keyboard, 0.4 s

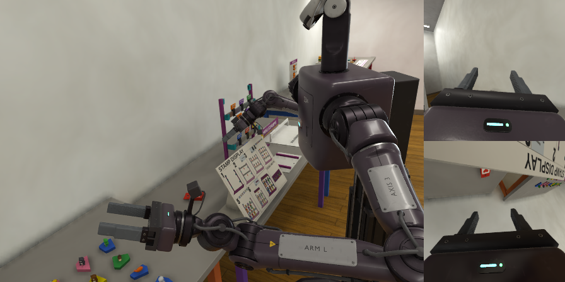R 4 524 1245, -81 56 -18, 0 -31 -95, 73. L -230 318 433, -92 -37 -11, -18 17 97, 74. Base. Camera 800, -4 39 92, 99 11 0

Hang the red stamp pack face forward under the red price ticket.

R> a70 f49 s34 q3 l9
